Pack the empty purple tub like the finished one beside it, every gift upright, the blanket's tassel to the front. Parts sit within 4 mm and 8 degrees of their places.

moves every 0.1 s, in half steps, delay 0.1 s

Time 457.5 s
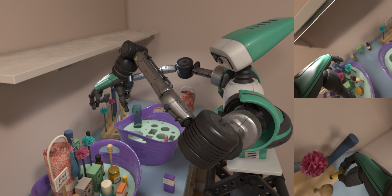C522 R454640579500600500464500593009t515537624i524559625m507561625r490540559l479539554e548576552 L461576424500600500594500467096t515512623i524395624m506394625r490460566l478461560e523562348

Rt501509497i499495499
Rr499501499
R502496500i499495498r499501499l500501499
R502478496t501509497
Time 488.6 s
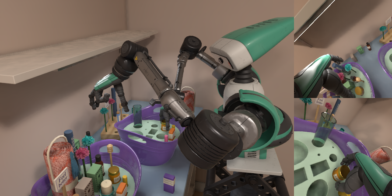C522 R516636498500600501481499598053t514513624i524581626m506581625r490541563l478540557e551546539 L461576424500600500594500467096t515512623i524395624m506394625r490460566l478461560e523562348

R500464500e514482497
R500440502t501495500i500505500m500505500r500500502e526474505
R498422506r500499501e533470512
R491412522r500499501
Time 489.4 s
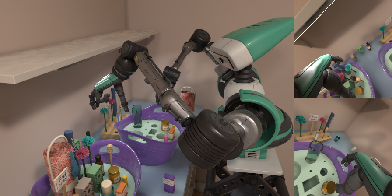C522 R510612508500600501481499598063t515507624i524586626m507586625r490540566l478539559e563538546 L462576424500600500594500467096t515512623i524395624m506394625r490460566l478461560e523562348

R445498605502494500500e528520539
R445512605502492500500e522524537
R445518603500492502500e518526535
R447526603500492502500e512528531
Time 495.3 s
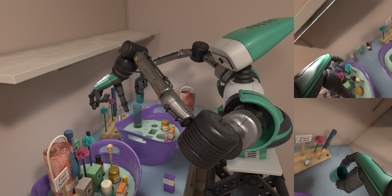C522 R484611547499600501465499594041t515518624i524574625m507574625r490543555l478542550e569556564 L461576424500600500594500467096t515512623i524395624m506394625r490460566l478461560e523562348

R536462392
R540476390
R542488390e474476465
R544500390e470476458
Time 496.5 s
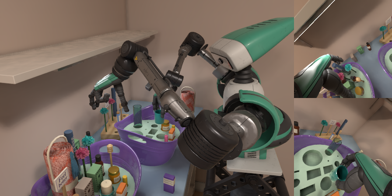C522 R509615483500600500465500594041t515518624i524574625m507574625r490543555l478542550e551541533 L461576424500600500594500467096t515512623i524395624m506394625r490460566l478461560e523562348

R507546482
R500548496
R500548502
R502536502
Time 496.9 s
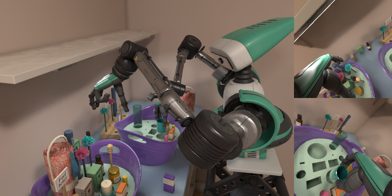C522 R510623481501600500465501594041t515518624i524574625m507574625r490543555l478542550e548544531 L461576425500600500594500467096t515512623i524395624m506394625r490460566l478461560e523562348

R502518500
hold
hold
hold
R498502502
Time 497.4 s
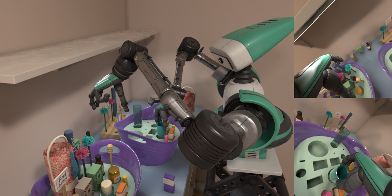C522 R510627481501600500465501594041t515518624i524574625m507574625r490543555l478542550e546546530 L461576424500600500594500467096t515512623i524395624m506394625r490460566l478461560e523562348

R498504504
R500510504
R502516502
R502520500
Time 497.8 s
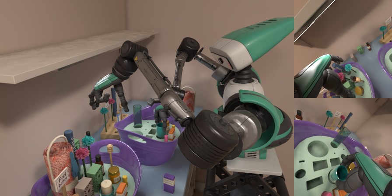C522 R510629482501600500465501594041t515518624i524574625m507574625r490543555l478542550e546547531 L461576424500600500594500467096t515512623i524395624m506394625r490460566l478461560e523562348

R500524498
R500532500e492506492
R500538500
R500532500
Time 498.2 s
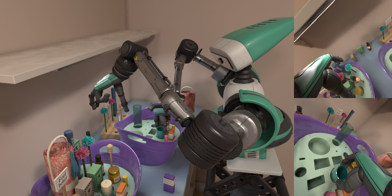C522 R510635482501600500465501594041t515518624i524574625m507574625r490543555l478542550e544549530 L461576424500600500594500467096t515512623i524395624m506394625r490460566l478461560e523562348

R500522500
hold
hold
R502500500
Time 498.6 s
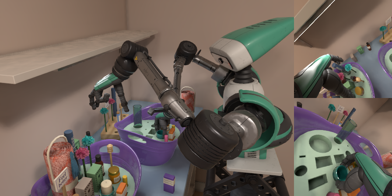C522 R510638482501600500465501594041t515518624i524574625m507573625r490543555l478542550e543551528 L461576424500600500594500467096t515512623i524395624m506394625r490460566l478461560e523562348

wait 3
Rt501512498i500494499m499495499
Rt500504500i500498500m500498500
Rt500499500i500501500m500501500
Rt500499500i500501500
Rt500498500i500502500m500502500
Rt500498500i500503500m500503500
Rt500495500i500506500m500507500r500499501l500499501
Rt500494500i500507500m500508500r500499502l501497503
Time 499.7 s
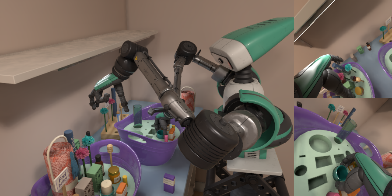C522 R510638482501600500465501594047t515515624i524577625m506577625r490543555l478542550e543551528 L461576424500600500594500467096t515512623i524395624m506394625r490460566l478461560e523562348

Rr500498506l500498504
Rt500498500r500499504l501498506
Rr500498507
Rr500499505l501500504
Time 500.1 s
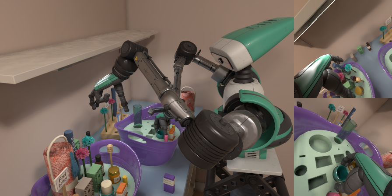C522 R510638482501600500465501594059t515510624i524583625m506584625r490541561l478539556e543551528 L461576424500600500594500467096t515512623i524395624m506394625r490460566l478461560e523562348

R500496500r500499505
R500478500r500500502l500500502
R500456504t500503500i500497500m500497500r500500501
R501432518t500504500i500498500m500498500
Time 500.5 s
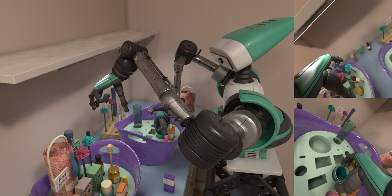C522 R510634482501600499465501594058t515510624i524583625m506583625r490540566l478539559e544549530 L461576424500600500594500467096t515512623i524395624m506394625r490460566l478461560e523562348

R504420538t501508500i499496500m500496500r500500498l501500499
R505420562t500501500i500499500m500499500r500500501l501500500
R508430583t500505500i500497500m500497500r500500499e568470574
R507442596500500500500t500498500i500501500m499500500r500500501l500500501
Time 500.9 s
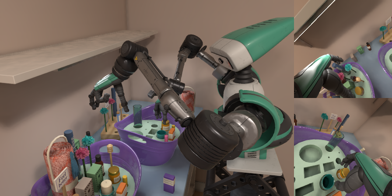C522 R510621491501600499465501594050t515515624i524580625m506580625r490540565l479539559e551544537 L461576424500600500594500467096t515512623i524395624m506394625r490460566l478461560e523562348

R507450602m500501500
R509460605i500501500m500501500
R509466607
R509476609502506500500e577516562
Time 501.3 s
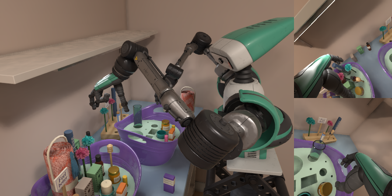C522 R512610514501600499465501593052t515514624i524580625m506581625r490540566l479539559e571544557 L461576424500600500594500467096t515512623i524395624m506394625r490460566l478461560e523562348

R508484611502510500500e571520552
R510500611502514500500e564530547
R511514609502518500500e556536543
R511532607502520500500e548538536
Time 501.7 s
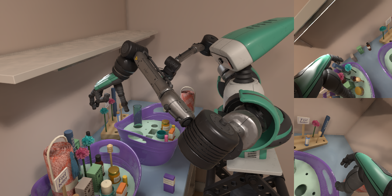C522 R514609534501600499471501596052t515514624i524580625m506581625r490540566l479539559e582547566 L461576424500600500594500467096t515512623i524395624m506394625r490460566l478461560e523562348

R511544603502520500500
R513550601502520500500
R515552599502520500500
R517550599502518502500
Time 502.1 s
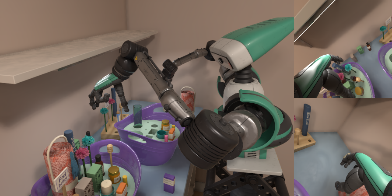C522 R516618555501600499485501599052t515514624i524580625m506581625r490540566l479539559e591556573 L461576424500600500594500467096t515512623i524395624m506394625r490460566l478461560e523562348

R517548601502518502500e539558522
R517544603502516500500e539562520
R519542603502512500500e541562516
R519540603502508500500e543554512
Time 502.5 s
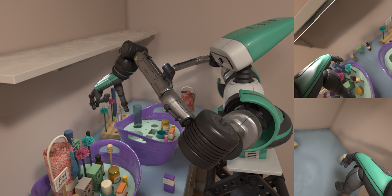C522 R520628578500600499497501600052t515514624i524580625m506581625r490540566l479539559e602571578 L461576424500600500594500467096t515512623i524395624m506394625r490460566l478461560e523562348

R519538603e542546508
R519538605
R519538603
R517534599
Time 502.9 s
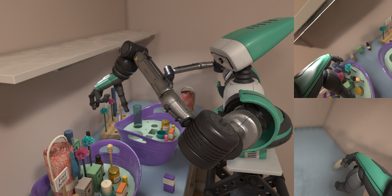C522 R523636596501600500499500600052t515514624i524580625m506581625r490540566l479539559e608577579 L461576424500600500594500467096t515512623i524395624m506394625r490460566l478461560e523562348

R516532589
R511524567
R506516544
R501506522
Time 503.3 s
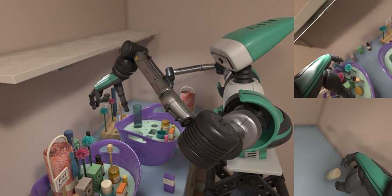C522 R526642613500600499499501600052t515514624i524580625m506581625r490540566l479539559e611580579 L461576425500600500594500467096t515512623i524395624m506394625r490460566l478461560e523562348

hold
hold
hold
R500512498
R500526498
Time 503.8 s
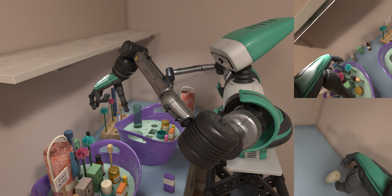C522 R526642614500600500499500600052t515514624i524580625m506581625r490540566l479539559e611581579 L461576424500600500594500467096t515512623i524395624m506394625r490460566l478461560e523562348

R500540498
R498544498t500503500i500497500m500497500
R498538498t500505500i500495500m500495500
R500526498t500505500i500495500m500495500
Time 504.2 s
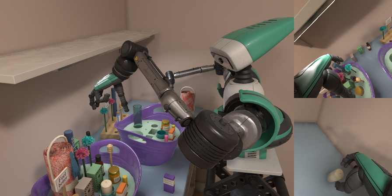C522 R526649614500600500499500600051t515514624i524580625m506580625r490540566l479539559e610581579 L461576424500600500594500467096t515512623i524395624m506394625r490460566l478461560e523562348

R500514498t500505500i500495500m500495500
Rt500504500i500495500m500495500
Rt500504500i500495500m500495500
Rt500504500i500495500m500495500
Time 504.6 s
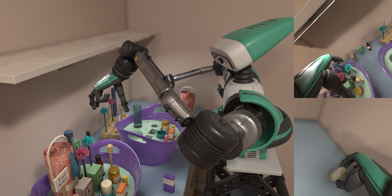C522 R526653614500600500499500600039t515520625i524573626m506574625r490540566l479539559e609582579 L461576424500600500594500467096t515512623i524395624m506394625r490460566l478461560e523562348

Rt500504500i500495500m500495500
Rt500505500i500494500m500495500
Rt499500500i500497500m501500500
R502496500t500505499m500499499
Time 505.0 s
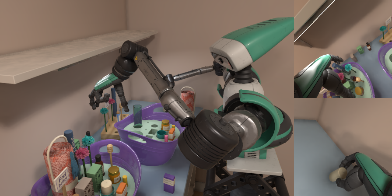C522 R526653614500600500499500600031t515522625i524568626m506569626r490540566l479539559e609582579 L461576424500600500594500467096t515512623i524395624m506394625r490460566l478461560e523562348

R502488500t501510498i499497499m500497499r500500498l500500498
R500478500t501514497i499495498m499494498r500500497l501500497
R500474500t501512497
R500476500t501513497i499493498m500493498r500500497l501501497
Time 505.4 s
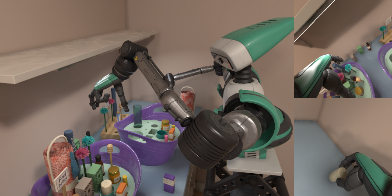C522 R526651614500600500499500600030t515524624i524568626m506569625r490540564l479539558e610582579 L461576425500600500594500467096t515512623i524395624m506394625r490460566l478461560e523562348

R500486500r500500497
Rl500500498
R500498500r500500497l500500498
hold
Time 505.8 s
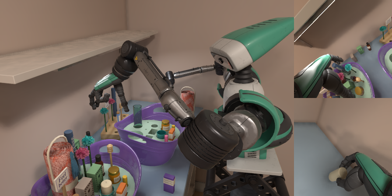C522 R526648614500600500499500600029t515524624i524568625m506568625r490540561l479540555e610582579 L461576424500600500594500467096t515512623i524395624m506394625r490460566l478461560e523562348

Rr500501497l500501498
R500486498
R500466496
R497438486500498500500r500501498l500501498
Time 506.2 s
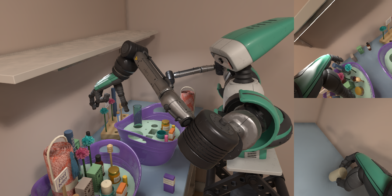C522 R526646614500600500499500600029t515524624i524568625m506568625r490541558l479541553e611581579 L461576425500600500594500467096t515512623i524395624m506394625r490460566l478461560e523562348

R493416472500496500500
R486406451500494500500
R483408435500494498500r499501499
R480416421500492498500
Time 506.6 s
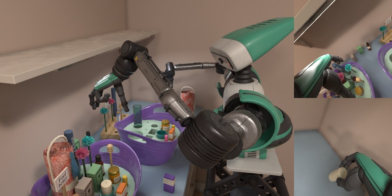C522 R524630607500600500496500600029t515524624i524568625m506568625r490541556l478541551e612580579 L462576425500600500594500467096t515512623i524395624m506394625r490460566l478461560e523562348

R478426413500492498500
R477436407500490500500
R475440403500490500500e466464496
R473446397500490498500
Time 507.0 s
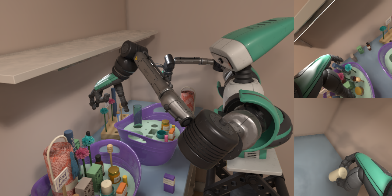C522 R520616589500600501490499599029t515524624i524568625m506568625r490542556l478541551e608576579 L461576425500600499594500467096t515512623i524395624m506394625r490460566l478461560e523562348

R473450395500490498500
R473458395500490498500
R471460394500490498500
R471464392498490498500e439456481
